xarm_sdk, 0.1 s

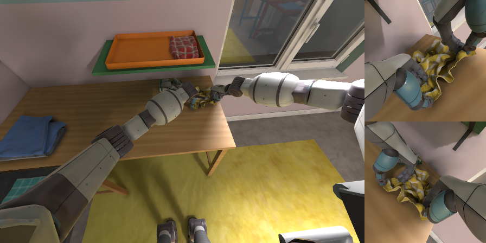R 766 -297 50, 4 2 -100, 95 31 5, 0, tips 21 53 151, 28 70 154, 6 67 153. L 779 -146 21, 1 -1 -100, -97 24 -1, 46, tips 21 -24 153, 30 -91 155, 6 -92 155. Base. Head -6 54. Camera 114 -7 748, 58 -6 -81, -10 -100 0
right.set_servo_cartesian([765.6, -296.8, 49.8, 177.2, -0.6, 107.9])
right.set_gripper_position(0)
right.move_thumb(21.4, 53.1, 150.9)
right.move_index(28.3, 69.6, 153.9)
right.move_middle(6.3, 66.9, 153.2)
left.set_servo_cartesian([779.1, -146.4, 20.9, -179.3, -0.3, -103.9])
left.set_gripper_position(331)
left.move_thumb(20.8, -24.4, 153.3)
left.move_index(30.2, -90.6, 155.0)
left.move_middle(5.6, -91.6, 154.5)
base.move(0.0, 0.0, 0.0)
head.move(-5.7, 54.5)

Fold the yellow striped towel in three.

right.set_servo_cartesian([765.7, -296.9, 49.8, 177.1, -0.6, 107.9])
right.move_thumb(25.1, 75.1, 140.8)
right.move_index(29.0, 51.9, 146.7)
right.move_middle(6.6, 60.1, 149.9)
left.set_servo_cartesian([778.7, -146.5, 10.9, -179.3, -0.3, -103.9])
left.set_gripper_position(334)
left.move_thumb(21.0, -24.1, 153.4)
left.move_index(30.2, -90.9, 155.0)
left.move_middle(5.6, -91.7, 154.5)
base.move(0.0, 0.1, 0.0)
head.move(-5.6, 54.5)
